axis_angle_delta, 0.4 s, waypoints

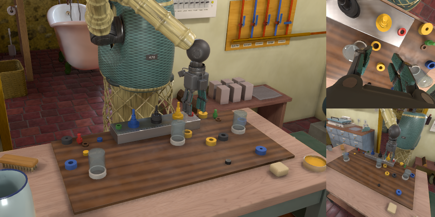R 701 23 136, 0 0 -100, -20 98 0, 54. Camera 1878 -521 731, -85 30 -42, 32 95 3

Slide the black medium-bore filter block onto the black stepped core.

position: 6.1 10.8 -7.6; rotation: 0.05 -0.09 0.99 4.2
